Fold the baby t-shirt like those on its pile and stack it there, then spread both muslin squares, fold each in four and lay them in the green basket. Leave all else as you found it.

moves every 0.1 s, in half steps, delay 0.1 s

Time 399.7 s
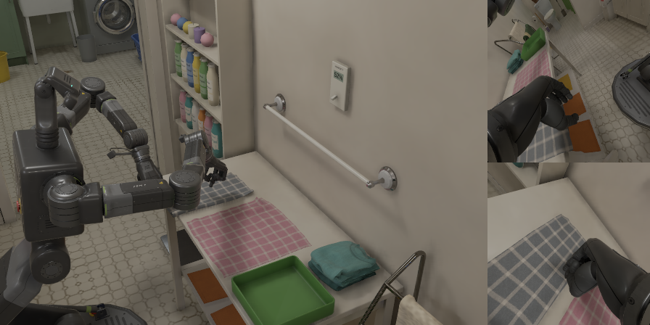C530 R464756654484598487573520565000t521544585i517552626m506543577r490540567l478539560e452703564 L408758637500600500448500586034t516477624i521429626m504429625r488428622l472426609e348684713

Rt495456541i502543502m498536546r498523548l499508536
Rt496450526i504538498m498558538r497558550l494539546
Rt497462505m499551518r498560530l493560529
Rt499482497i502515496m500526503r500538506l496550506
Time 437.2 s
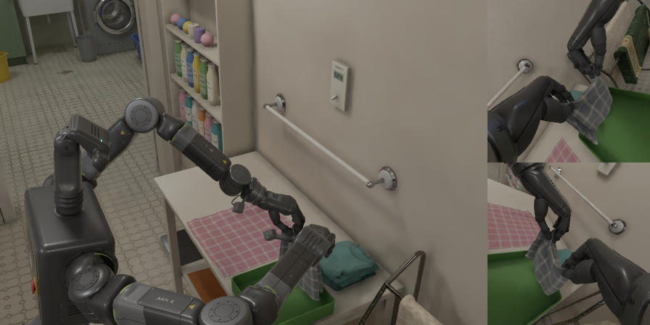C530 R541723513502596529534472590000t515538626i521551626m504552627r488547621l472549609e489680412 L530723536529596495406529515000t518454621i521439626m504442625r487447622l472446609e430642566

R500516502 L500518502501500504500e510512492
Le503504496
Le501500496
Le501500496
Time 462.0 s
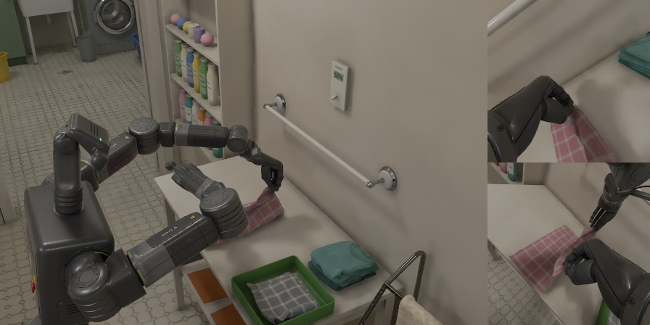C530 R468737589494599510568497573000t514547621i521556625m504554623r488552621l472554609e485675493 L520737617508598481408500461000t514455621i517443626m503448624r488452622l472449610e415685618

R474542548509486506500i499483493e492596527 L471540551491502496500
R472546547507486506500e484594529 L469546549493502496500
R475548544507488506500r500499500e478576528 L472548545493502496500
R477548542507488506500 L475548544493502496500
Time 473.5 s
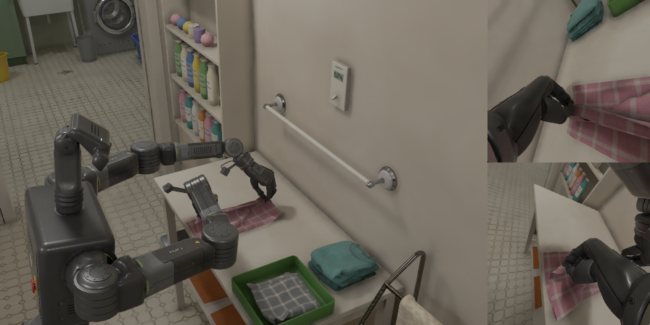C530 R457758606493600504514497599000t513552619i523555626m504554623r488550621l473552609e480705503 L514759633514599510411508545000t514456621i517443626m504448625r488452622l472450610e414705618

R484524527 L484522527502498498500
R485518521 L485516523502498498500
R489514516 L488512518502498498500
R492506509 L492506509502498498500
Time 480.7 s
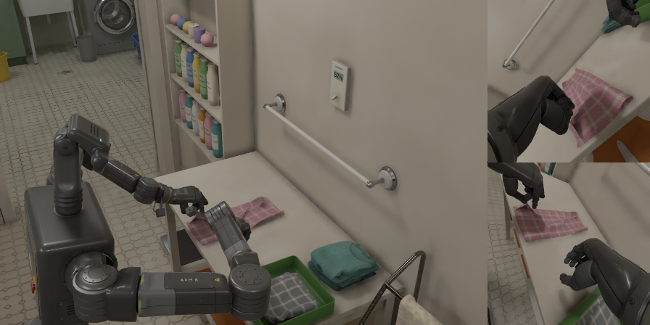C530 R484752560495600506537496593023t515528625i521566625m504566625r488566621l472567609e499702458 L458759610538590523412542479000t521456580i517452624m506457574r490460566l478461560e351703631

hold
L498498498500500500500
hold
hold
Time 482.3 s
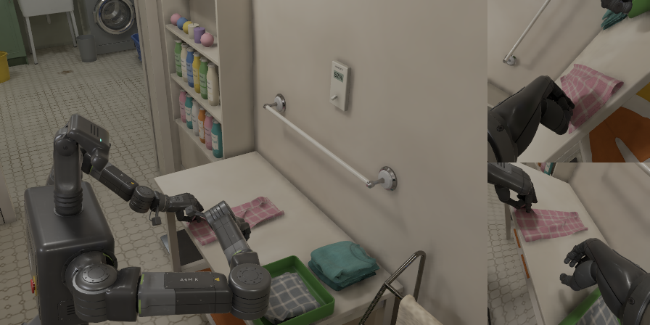C530 R484752561495600506537496593023t515528625i521566625m504566625r488566621l472567609e499702458 L454766611539589524413544478000t521456580i517452624m506457574r490460566l478461560e350704630

L483506533
L483500533
L487498534
L505496526
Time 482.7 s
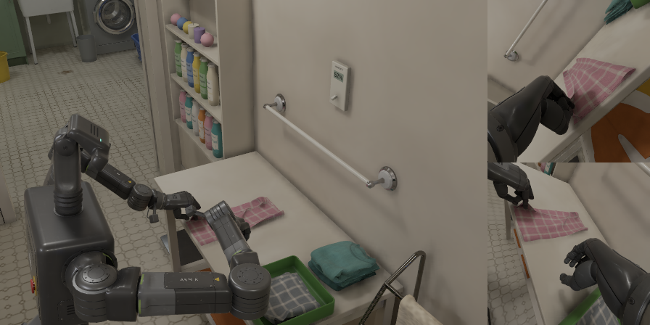C530 R484752561495600506537496593023t515528625i521566625m504566625r488566621l472567609e499702458 L451768619539589524413544478000t521456580i517452625m506457574r490460566l478461560e344702629

L521496515
L536496505e533504509
L540498504
L543496507
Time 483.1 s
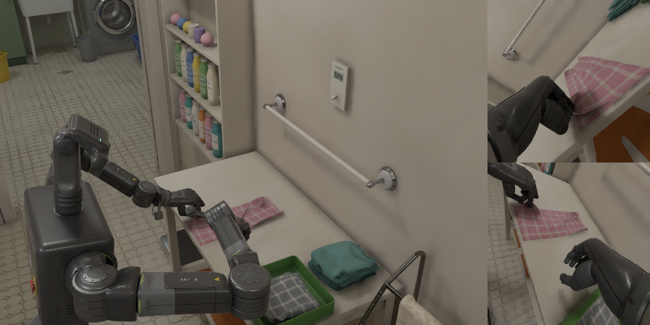C530 R484752561495600506537496593023t515528625i521566625m504566625r488566621l472567609e499702458 L456768622539589524413544478000t521456580i517452624m506457574r490460566l478461560e347702630

L541498509
L540496512
L540496514
L541496517
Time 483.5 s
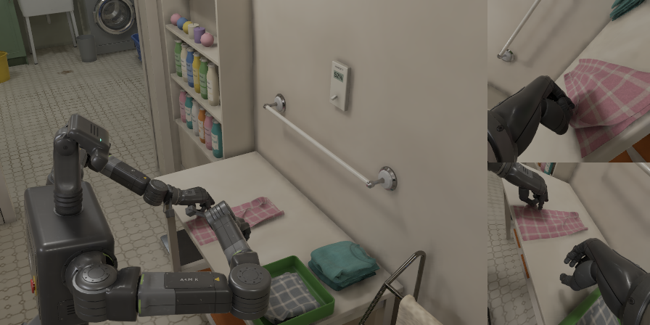C530 R484752560495600506537496593023t515528625i521566625m504566625r488566621l472567609e499702458 L464768624539589524413544478000t521456580i517452624m506457574r490460566l478461560e354704631

L539496516
L527496510
L510496502
hold
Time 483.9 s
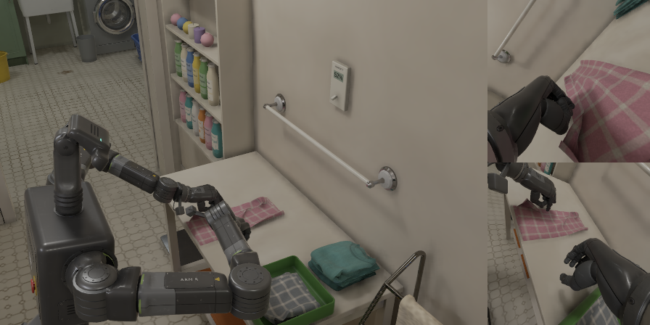C530 R484752561495600506537496593023t515528625i521566625m504566625r488566621l472567609e499702458 L471768627539589524413544478000t521456580i517452624m506457574r490460566l478461560e361706632

hold
hold
L510484500501504504500
L524472501500508510500
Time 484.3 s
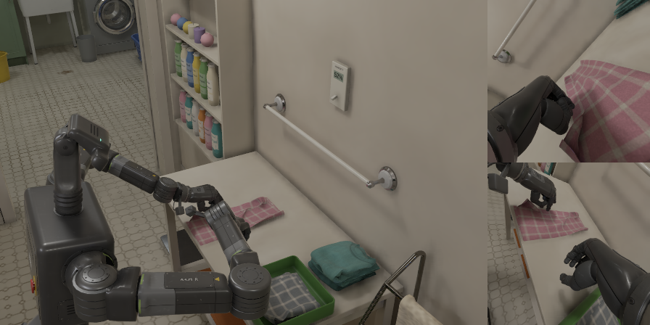C530 R484752561495600506537496593023t515528625i521566625m504566625r488566621l472567609e499702458 L472767628538589524412543479000t521456580i517452624m506457574r490460566l478461560e361705632

L536466503501512513500
L542472503501512513500
L554478505501514516500
L566482508500518520500e578456500
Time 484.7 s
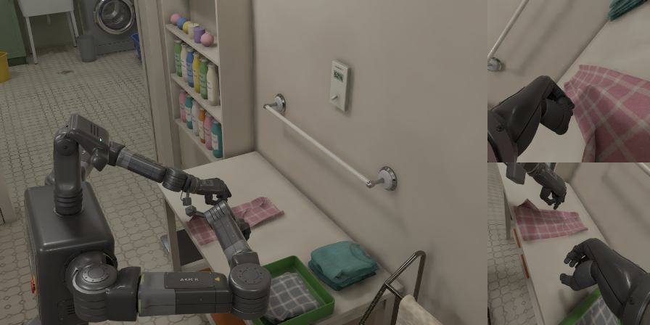C530 R484752561495600506537496593023t515528625i521566625m504566625r488566621l472567609e499702458 L479762628532592522408536486000t521456580i517452624m506457574r490460566l478461560e366702632

L578482510499522522500e600444492
L585484512501522523500e610440482
L583486511502520521500e610456474
L576490510502518521500e600480470
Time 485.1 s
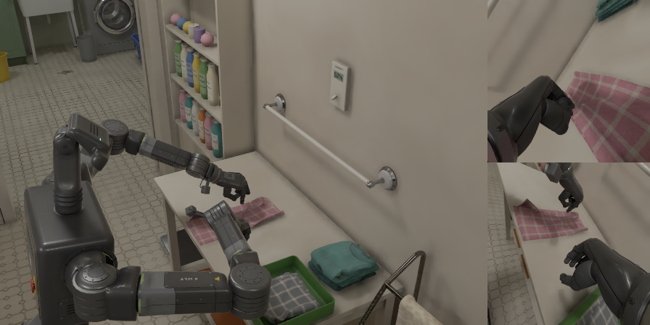C530 R484752561495600506537496593023t515528625i521566625m504566625r488566621l472567609e499701458 L495760631520596518402520500000t521456580i517452624m506457574r490460566l478461560e385692631

L564494507501516516500e582502470
L554498503500512512500
L547504502500508508500
L541512500503508507500
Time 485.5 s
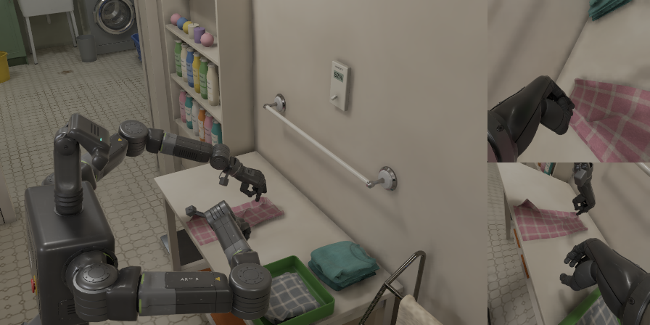C530 R484752561495600506537496593023t515528625i521566625m504566625r488566621l472567609e499701458 L508759633511598516401509510000t521456580i517452624m506457574r490460566l478461560e403690625

L535516501503508507500
L529518500501506506500
L518512500499504504500
hold
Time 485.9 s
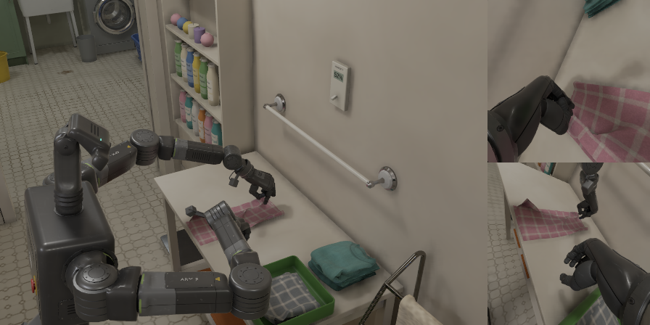C530 R484752560495600506537496593023t515528625i521566625m504566625r488566621l472567609e499701458 L515763634507598516401504515000t521456580i517452624m506457574r490460566l478461560e413696619

hold
L498496498502500500500
L498496498
hold
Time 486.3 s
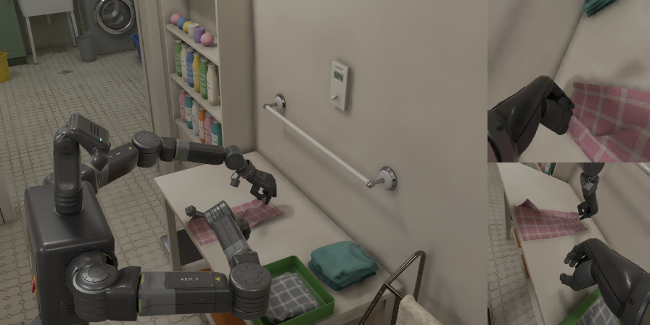C530 R484752560495600506537496593023t515528625i521566625m504566625r488566621l472567609e499701458 L515764634506598517401503515000t521456580i517452624m506457574r490460566l478461560e414697618

L496500497
L495510497
L492518498
L489516502
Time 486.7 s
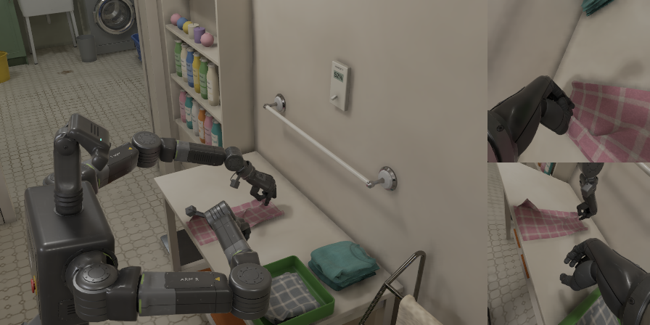C530 R484752560495600506537496593023t515528625i521566625m504566625r488566621l472567609e499701458 L515765634506598517401503515000t521456580i517452624m506457574r490460566l478461560e414698618

L488510510
L487504516
L485500521
L485498525
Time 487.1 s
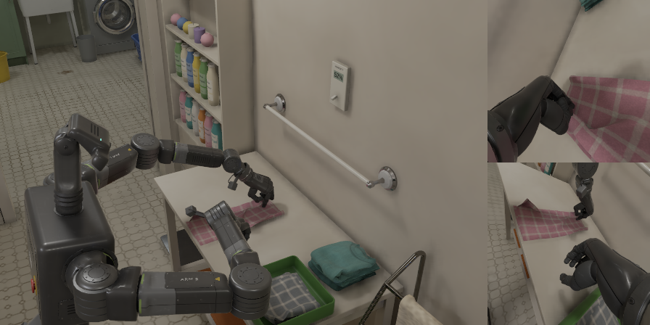C530 R484752560495600506537496593023t515528625i521566625m504566625r488566621l472567609e499701458 L513768636506598517401503515000t521456580i517452624m506457574r490460566l478461560e413700619

L484498529
L484496529
L482494527e495500505
L483490525
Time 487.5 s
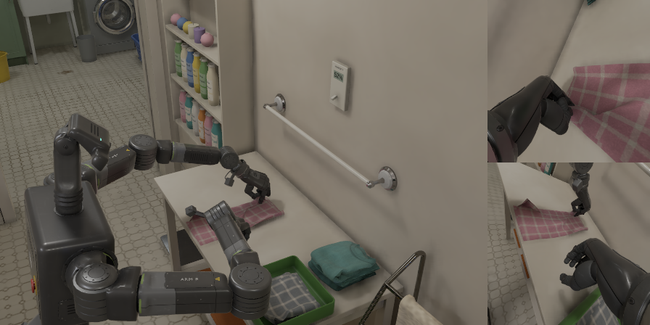C530 R484752561495600506537496593023t515528625i521566625m504566625r488566621l472567609e499701458 L510768643506598517401503515000t521456580i517452624m506457574r490460566l478461560e411701620

L484488519
L481490512
L477492503
L473496492
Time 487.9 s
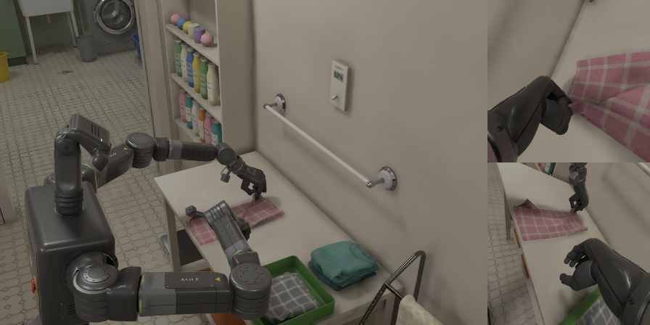C530 R484752561495600506537496593023t515528625i521566625m504566625r488566621l472567609e499702458 L505766647506598517401503515000t521456580i517452624m506457574r490460566l478461560e407700623

L475498485
hold
hold
L499498496
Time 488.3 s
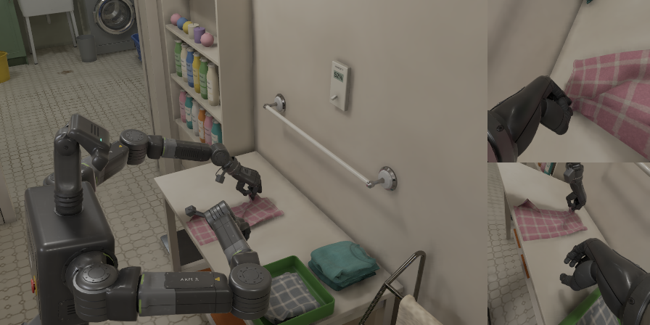C530 R484752561495600506537496593023t515528625i521566625m504566625r488566621l472567609e499702458 L502766645506598517401504515000t521456580i517452624m506457574r490460566l478461560e403699625

hold
hold
hold
hold
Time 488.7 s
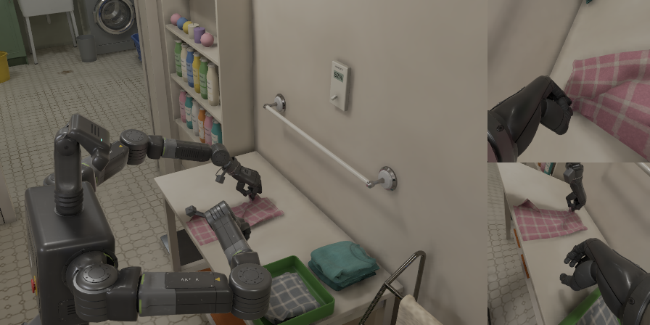C530 R484752561495600506537496593023t515528625i521566625m504566625r488566621l472567609e499702458 L502767645506598517401503515000t521456580i517452624m506457574r490460566l478461560e403699625

hold
L498496498
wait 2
L490496488498496502500
L480498477497490505500
L473498472496488507500
L469498471496488507500e489470506
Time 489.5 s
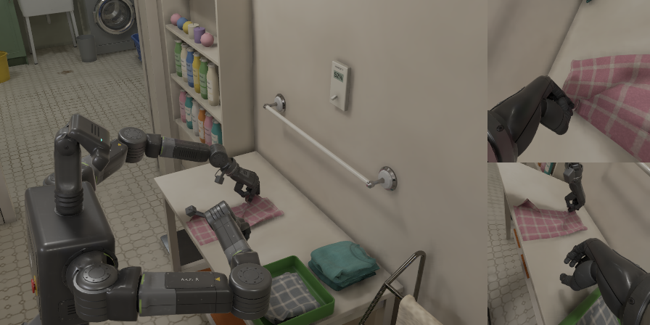C530 R484752561495600506537496593023t515528625i521566625m504566625r488566621l472567609e499702458 L499767642502599515400501510000t521456580i517452624m506457574r490460566l478461560e400696626

L465498472496488507500e484474507
L464498476496488507500e482480507
L462500478494488509500e480484506
L463498480494488507500
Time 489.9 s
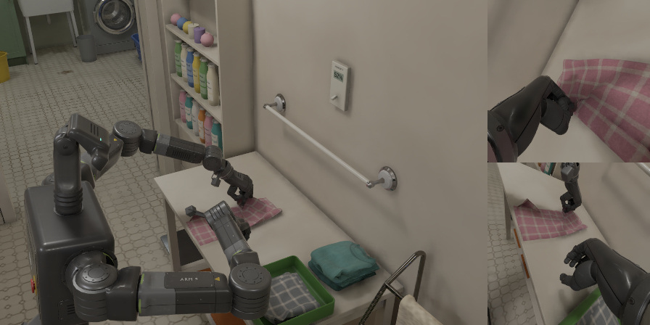C530 R484752561495600506537496593023t515528625i521566625m504566625r488566621l472567609e499701458 L491767637496599512400496501000t521456580i517452624m506457574r490460566l478461560e396691628

L474498486497492505500
hold
hold
hold
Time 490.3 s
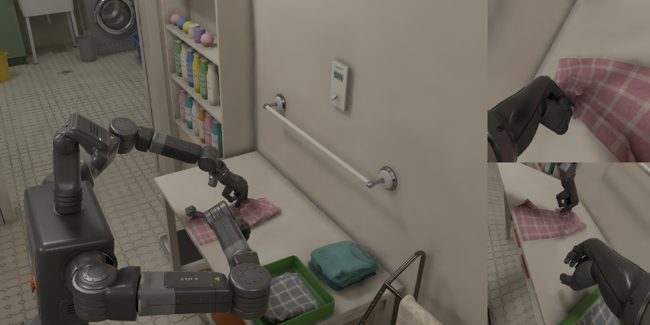C530 R484752561495600506537496593023t515528625i521566625m504566625r488566621l472567609e499701458 L488767635493599510400493498000t521456580i517452624m506457574r490460566l478461560e394689628

hold
hold
hold
hold
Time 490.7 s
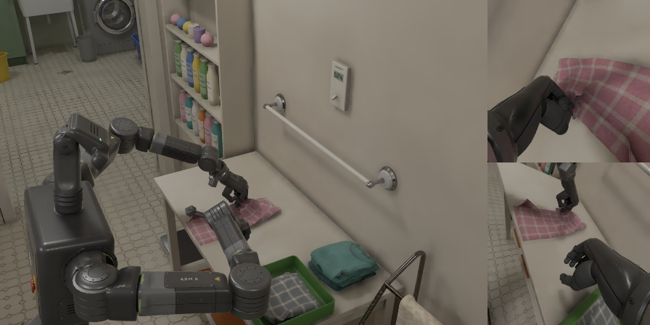C530 R484752561495600506537496593023t515528625i521566625m504566625r488566621l472567609e499701458 L488767635493599510400493498000t521456580i517452624m506457574r490460566l478461560e394689628

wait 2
L504490499
L510480500498498498500
L518466504495494495500
L523454507489490492500
L524446511488488491500
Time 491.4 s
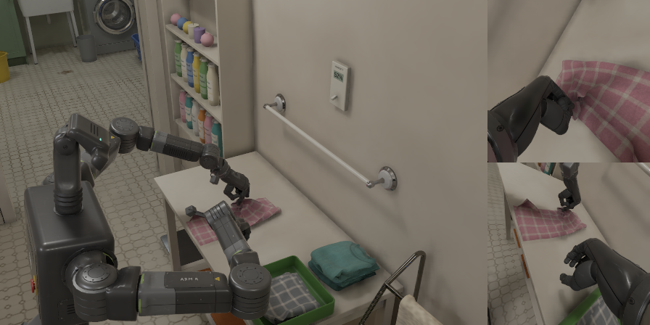C530 R484752561495600506537496593023t515528625i521566625m504566625r488566621l472567609e499701458 L490764636494599508400495496000t521456580i517452624m506457574r490460566l478461560e395689628

L521446515488490491500
L516456513493494494500
L511468508
L507480504500500498500
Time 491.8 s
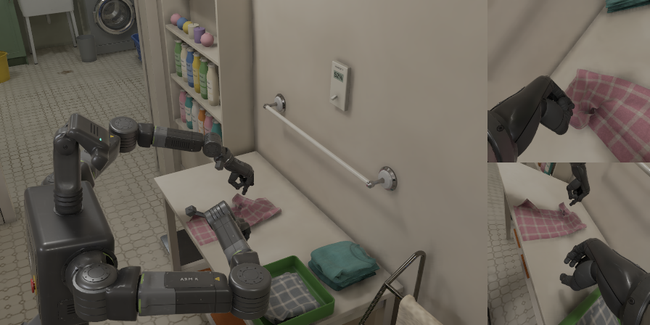C530 R484752561495600506537496593023t515528625i521566625m504566625r488566621l472567609e499701458 L495754639500600500401500489000t521456580i517452624m506457574r490460566l478461560e396688628

hold
hold
hold
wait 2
Lt500500501i500498501
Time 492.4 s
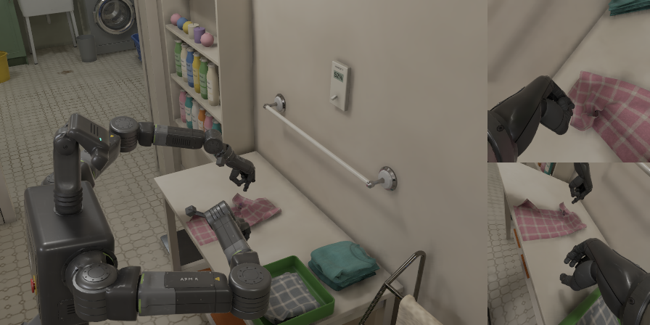C530 R484752561495600506537496593023t515528625i521566625m504566625r488566621l472567609e499701458 L496752640500600500401500490000t521456580i517452625m506457574r490460566l478461560e396688628

Lt499499511i499486504m500499508r500501502
Lt497512534i500468505m498490530r500503518l501502510
Lt495539542i501456502m498462546r498481546l499494534
Lt495551529i503460498m498441538r498447551l495465547
Lt497541509i504475497m500449518r498434532l494437530
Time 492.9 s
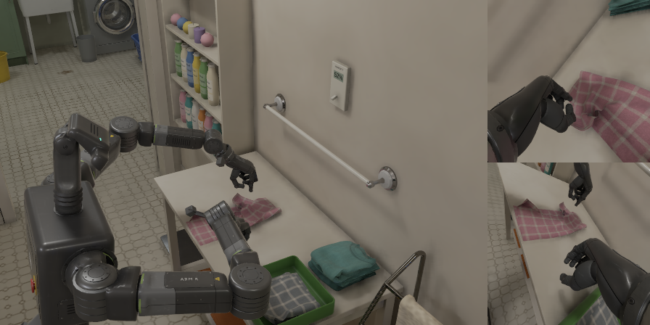C530 R484752561495600506537496593023t515528625i521566625m504566625r488566621l472567609e499701458 L496752640500600500401500490019t518469615i517423629m504445607r490461590l478464575e396688628

Lt499522498i503484496m501477502l497449509
Lm500491500r500481498l499473495
Lt500504499r500494498l500490496
Lm500497500l499493496
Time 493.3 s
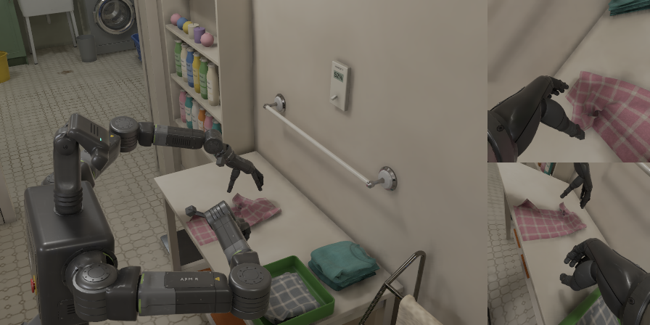C530 R484752561495600506537496593023t515528625i521566625m504566625r488566621l472567609e499701458 L496752640500600500401500490096t515511624i521395624m504397625r487396623l473402606e396688628

L499498496
L501498494l499496498 B500502500
L502496492 B500503500
L502496490 B500505500
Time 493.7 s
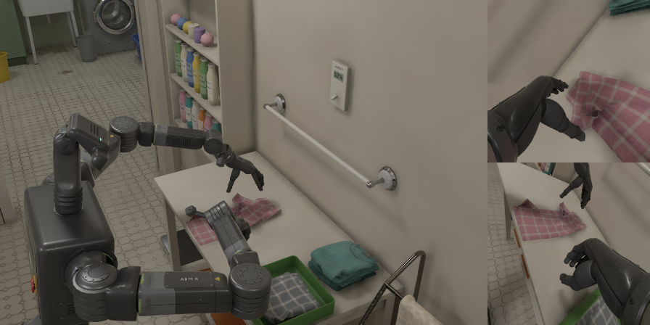C530 R484752561495600506537496593023t515528625i521566625m504566625r488566621l472567609e499701458 L496752639500600500401500490096t515512623i521394624m504394625r487393621l472398603e396688628

L505496487 B500506500
L508498483e513490495 B500508500
L508498481e513490495 B500509500
L509496477 B500510500
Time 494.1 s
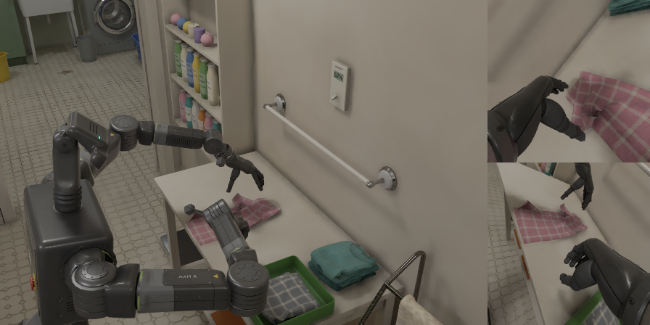C530 R483752563495600506537496593023t515528625i521566625m504566625r488566621l472567609e498702461 L496752639500600500401500490096t515512623i521394624m504394625r487393621l472396602e396687630

L509496475 B500511500
L510496473 B500512500
L510498473 B500513500
L512498472 B500514500
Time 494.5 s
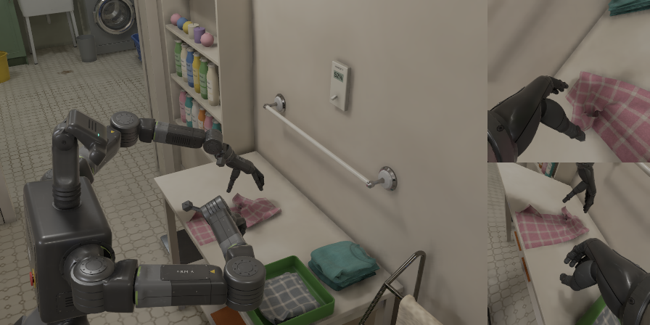C530 R481752567495600506537496593023t515528625i521566625m504566625r488566621l472567609e496702465 L496752639500600500401500490096t515512623i521394624m504394625r487393621l472396602e396686633

L513498468 B500515500
L513496468 B500516500
L513496468 B500516500
L515496466 B500517500
